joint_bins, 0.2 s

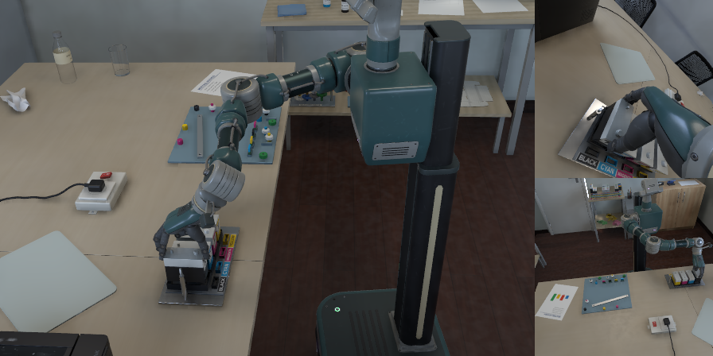R joints 85 -14 -94 72 49 -90 96, 532 254 856, 0 0 -100, 99 -14 0, 85, tips 15 -2 125, 24 99 126, 7 98 125, -10 42 56, -22 42 51. Torso joints 603. Base. Camera 335 1285 1768, 0 -82 -57, -100 3 -5

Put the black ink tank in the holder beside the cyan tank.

127 126 127 125 128 126 127 186 128 128 128 128 128 128 128 128 128 128 128 128 128 128 128 128 128 128 128
